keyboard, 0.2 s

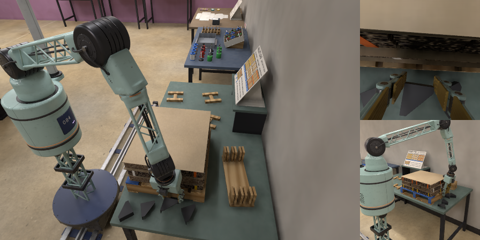R -65 985 609, 7 98 19, 97 -2 -26, 71. Base. Camera 1055, -2 63 78, 100 3 0

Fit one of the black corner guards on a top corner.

> a2 r42 s9 e5 x10
